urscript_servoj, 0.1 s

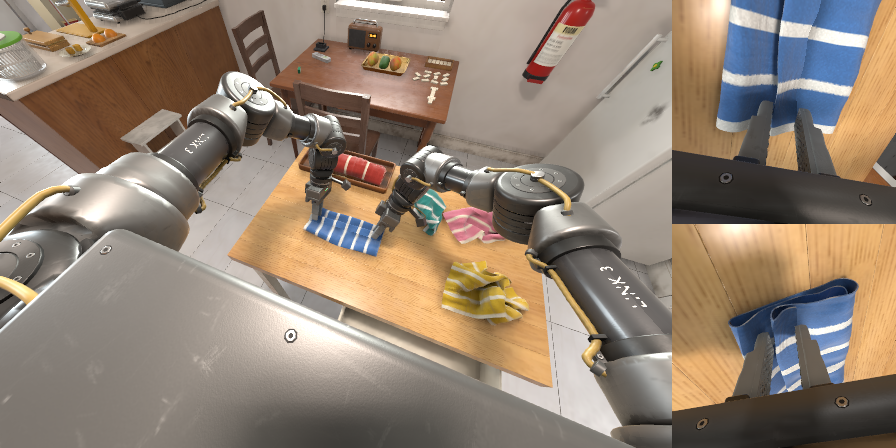R joints 79 -8 -116 50 -57 29 64, 519 42 869, -29 27 -92, -96 -4 29, 22. L joints 85 17 -126 65 -68 27 -131, 511 257 870, -38 0 -93, -93 0 38, 22. Torso joints 837. Base. Camera 115 26 1519, 50 20 -84, 37 -93 0
servoj([1.3734, -0.1343, -2.0297, 0.8761, -0.9955, 0.5029, 1.1153]) # right
rq_move(203) # right
servoj([1.4783, 0.3020, -2.2041, 1.1428, -1.1810, 0.4749, -2.2923]) # left
rq_move(204) # left
set_torso([0.837])
set_base([0.000, 0.000, 0.0000])

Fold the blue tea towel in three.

servoj([1.3805, -0.1126, -2.0088, 0.9151, -0.9832, 0.4510, 1.1293]) # right
rq_move(194) # right
servoj([1.4898, 0.3252, -2.1864, 1.1841, -1.1628, 0.4297, -2.2691]) # left
rq_move(195) # left
set_base([0.000, 0.000, 0.0002])
